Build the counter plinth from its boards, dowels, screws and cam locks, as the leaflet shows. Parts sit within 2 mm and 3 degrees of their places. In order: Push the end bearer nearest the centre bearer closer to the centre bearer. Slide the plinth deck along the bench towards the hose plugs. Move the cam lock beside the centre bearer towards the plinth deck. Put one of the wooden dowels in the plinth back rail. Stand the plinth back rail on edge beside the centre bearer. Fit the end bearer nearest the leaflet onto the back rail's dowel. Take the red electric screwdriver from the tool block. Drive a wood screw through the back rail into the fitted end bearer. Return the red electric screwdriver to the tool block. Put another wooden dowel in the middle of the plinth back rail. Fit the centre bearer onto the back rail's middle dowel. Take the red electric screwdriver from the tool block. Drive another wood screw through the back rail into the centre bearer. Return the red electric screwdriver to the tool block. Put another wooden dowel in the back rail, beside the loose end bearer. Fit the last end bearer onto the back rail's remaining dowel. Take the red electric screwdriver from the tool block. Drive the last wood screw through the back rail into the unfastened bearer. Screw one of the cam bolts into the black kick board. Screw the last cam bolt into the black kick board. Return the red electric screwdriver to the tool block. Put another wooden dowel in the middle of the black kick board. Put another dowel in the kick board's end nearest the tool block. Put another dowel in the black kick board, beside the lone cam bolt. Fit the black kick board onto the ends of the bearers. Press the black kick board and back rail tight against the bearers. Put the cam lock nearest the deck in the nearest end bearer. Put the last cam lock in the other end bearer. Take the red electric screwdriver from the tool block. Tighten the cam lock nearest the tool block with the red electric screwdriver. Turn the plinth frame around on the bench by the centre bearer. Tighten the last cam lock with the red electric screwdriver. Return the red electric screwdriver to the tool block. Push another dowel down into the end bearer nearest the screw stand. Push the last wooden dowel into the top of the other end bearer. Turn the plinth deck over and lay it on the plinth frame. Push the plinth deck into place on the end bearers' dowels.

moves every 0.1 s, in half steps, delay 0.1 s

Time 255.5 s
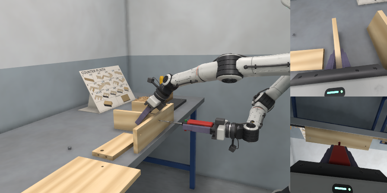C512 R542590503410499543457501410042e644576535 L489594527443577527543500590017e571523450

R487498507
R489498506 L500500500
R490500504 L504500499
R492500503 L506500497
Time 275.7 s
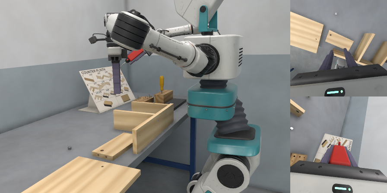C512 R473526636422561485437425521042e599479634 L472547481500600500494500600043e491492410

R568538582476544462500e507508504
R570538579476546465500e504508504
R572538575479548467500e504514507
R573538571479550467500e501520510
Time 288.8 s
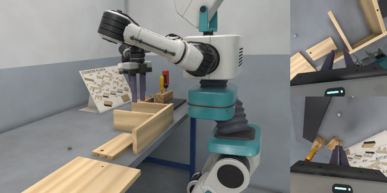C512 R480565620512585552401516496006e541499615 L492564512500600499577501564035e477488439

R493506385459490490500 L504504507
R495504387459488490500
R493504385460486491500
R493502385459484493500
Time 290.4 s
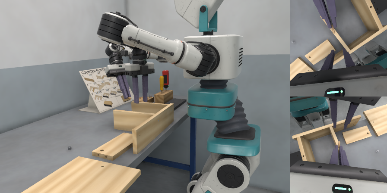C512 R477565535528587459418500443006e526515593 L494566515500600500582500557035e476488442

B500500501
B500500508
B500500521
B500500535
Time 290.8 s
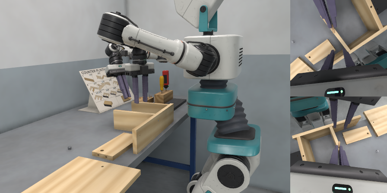C512 R477565534529587459419500442006e526515592 L494566514500600500581500558035e476488441

R500500497 B500500548
B500500559
R500500497 L500500497 B500500567
B500500570
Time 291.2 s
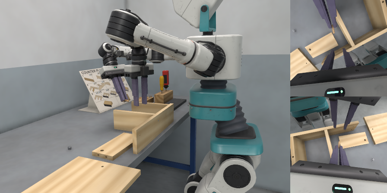C512 R474565519535586464427500431006e514515583 L494566501500600500573500569035e486488427

B500500571
B500500568
B500500562
B500500553
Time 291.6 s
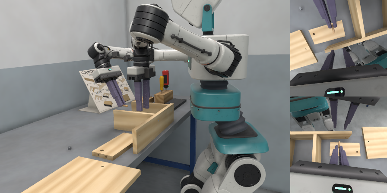C512 R474565495542587472444500417006e500515566 L497566481500600500556500583035e506488408

R499500501 B500500542
B500500529
L500500503 B500500514
R500500503 L499500504
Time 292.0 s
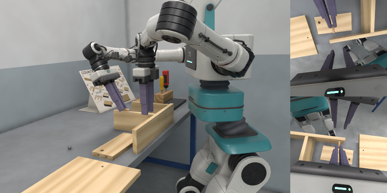C512 R477565480545587478456500410006e492515553 L501566470500600500544500590035e521488398

hold
hold
hold
R500542497 L501542499
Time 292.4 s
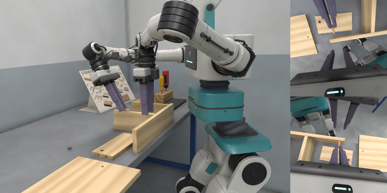C512 R477565480545587478456500410006e492515554 L501566470500600500544500590035e520488398

R500584497 L500584497
R500600497 L500600497
R500598497 L500598497e480538508
R500598497 L501596499e482538507
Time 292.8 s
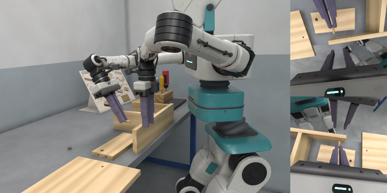C512 R477582479545586478456500410006e493526554 L501583470501600500544500590035e516497399

R499590496499498501500 L501588499501498501500
R500556497 L501556499
R500518500501500501500
hold
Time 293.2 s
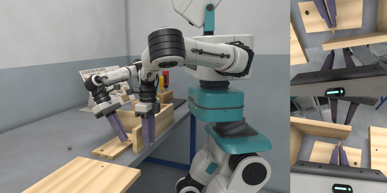C512 R477597479546586478457500410006e494532552 L502598469500600500543500590035e513504400

hold
hold
hold
R511504494 L493514504
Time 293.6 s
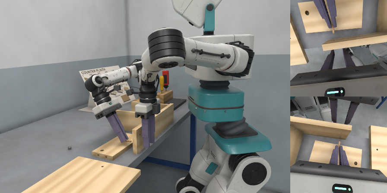C512 R477597479545587478457500410006e494531552 L502598469500600500543500590035e513504400

R521510490 L487530507
R520510492 L486532508
R516506496 L486524508
R513502496 L487514507
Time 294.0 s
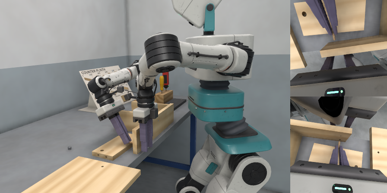C512 R481599478545587478457500410006e494533553 L499604471500600500543500590035e511506402

R510500496 L490506507
R506500497 L494500503
hold
hold
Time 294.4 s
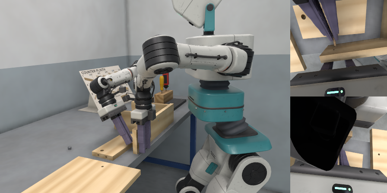C512 R482599477545587478457500410006e494533553 L497605472500600500543500590035e510508404

L500500500
hold
hold
R499500499
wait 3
R503500497
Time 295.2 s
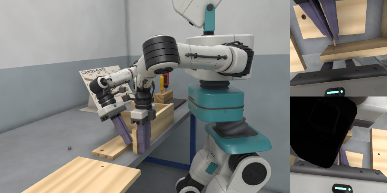C512 R482599477545587478457500410006e494533553 L497605472500600500543500590035e510508404

R506500497
R508500497 L499500501
R508502497 L497500503
R510502496 L496500501
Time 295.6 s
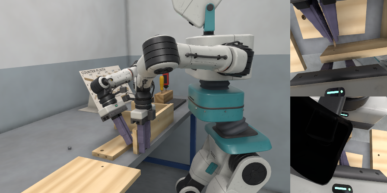C512 R483599476545587478456500410006e494533553 L497605472500600500543500590035e510508404

R511502494
R513502496 L494500503
R514502494 L493500504
hold
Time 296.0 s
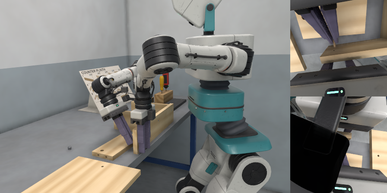C512 R484599476544587478456500410006e494533554 L497605472500600500543500590035e510508404

hold
R516502493 L492500503
R520502492 L490500504
R521504490499498496500 L489500506
R524504490 L484500507
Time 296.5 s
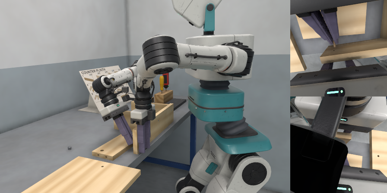C512 R484599475543588479456500410006e494533554 L497605472500600500543500590035e510508404

R526504489
R526504489 L483500508
R526504489
hold
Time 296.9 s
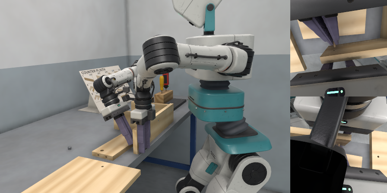C512 R485599475542588479456500410006e494533554 L497605472500600500543500590035e510508404

R520504492 L487500507
R514504494 L493500504
R510504496 L499500501499500499500
R507504499499498496516 L501500499
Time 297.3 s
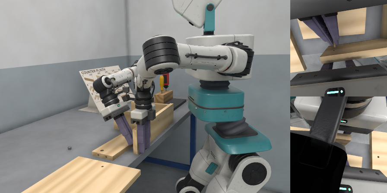C512 R485599475544587479456500410006e494533554 L497605472499600501543500590035e510508404

R506504500 L501500499
hold
L500500500
R501502499
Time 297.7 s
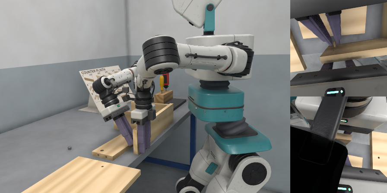C512 R486599475545587479457500410022e494534554 L497605472500600500543500590035e510508404

hold
R497498500
R490496504 L506500497
R482494510 L511500494
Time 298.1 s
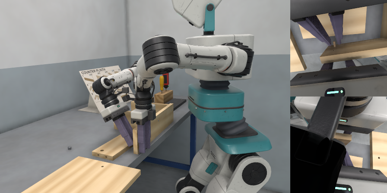C512 R485599475545587479457500410022e494534553 L497605472500600500543500590035e510508404

R477492511 L514500494
R477492511 L514500494
R479494510
R482494510
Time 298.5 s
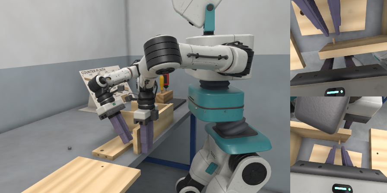C512 R480597477545587478457500410022e494532553 L500605471500600500543500590035e511508402

R489496506 L500500500
hold
R500500500
hold
R497498503 L500494500
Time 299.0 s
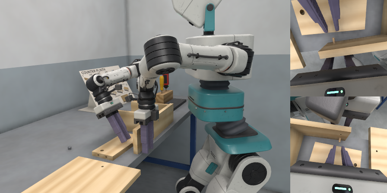C512 R479597478545587479457500410022e494531552 L500605470500600500543500590035e511508402

R489482506 L500464500
R480462508 L500432500e513458493
R486436506 L500416500e517448492
R496420504 L500416500
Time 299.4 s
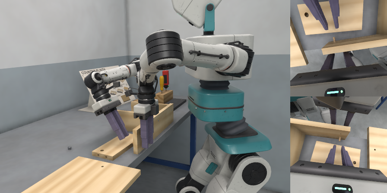C512 R476593479545587478457500410022e494529552 L500597470500600500543500590035e513503401

R503416517501500501500 L494422500500496497500
R508422534501500504500 L486432500500490497540
R511442565504500510500 L480450500500480494540
R517460591507500513500 L477466500503470492540
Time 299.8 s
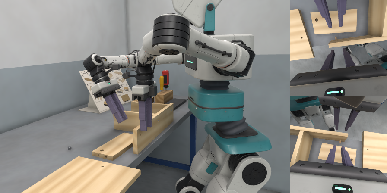C512 R477573485542588479457499410022e491519563 L498578470501600500538499592035e516494399

R517470602507500513500 L473474501504466490540
R518472603507500513500 L470478501501466490540
R518472603508502511500 L469480503501466490540e496490510
R518472603508502511500 L469482503503466492540
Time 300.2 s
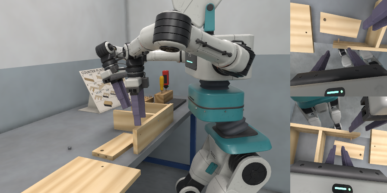C512 R480567504533593483456499410022e493515581 L493573471507600503516495599084e516494400

R518472603510500513500 L470486501503466492500
R517472605508500514500 L470490501503466492500
R517470605507500513500 L469496503503466492500
R518470603508500511500 L472500503503466492500
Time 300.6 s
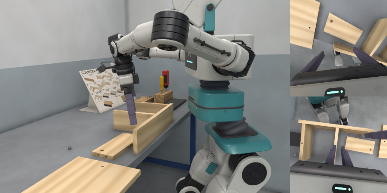C512 R483561527522597488455499411022e500510602 L486570471513599508490493599124e515493401

R518472603510500513500 L473506501503466492500
R517472605510500513500 L472510500503466492500
R515470603507500513500 L472516503503466492500
R515470603507500513500e572484564 L472522503503466492500e493508507
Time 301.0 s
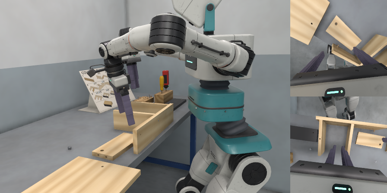C512 R487553553510599494455499411022e516507623 L479571471517597516460492592124e513496403

R518468603510502513500e579480560 L475526503503466492500
R517472596508502511500 L475528503503466492500
R510484558504500507500 L473530501503466492500
L472530503503466492500
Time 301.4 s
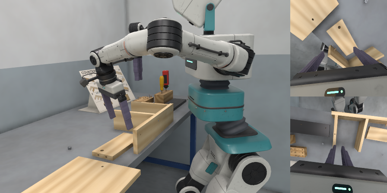C512 R491547572501600499454499411022e529505632 L474576472519596522440494580124e512498404

L472530503503466492500
R499500499 L473530501503466492500
L473528504503466492500
L475528503503468492500
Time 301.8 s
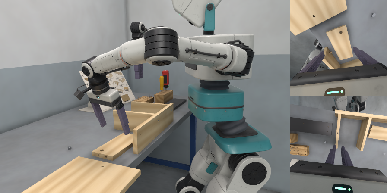C512 R491547575500600499454499411022e531506633 L468583472519594529421498561124e510503405

L484518501501480496500
hold
hold
hold
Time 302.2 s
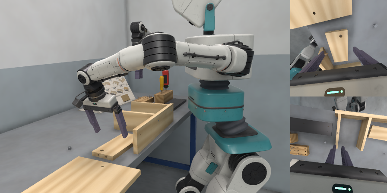C512 R491547575500600499454499411022e531505633 L465587473518593533412500548124e509506405

L499530499
L500558500
L501564501
L501554501e496524504
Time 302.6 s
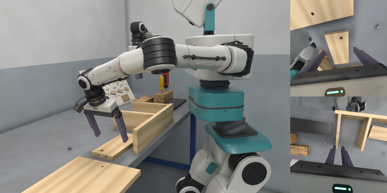C512 R491547575500600499454499411022e531506633 L465593473518593533413500548124e509509406

L501546499e494514508
L499536499e497512506
L500520500
R500498500
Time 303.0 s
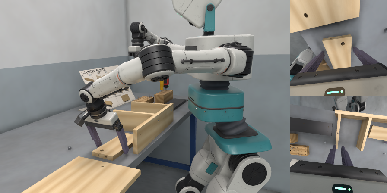C512 R491547575500600499454499411022e530506633 L465604473518593533413500549124e507514407

hold
L500500500500500500460
L500500500500500500460
L500500500500500500460
hold
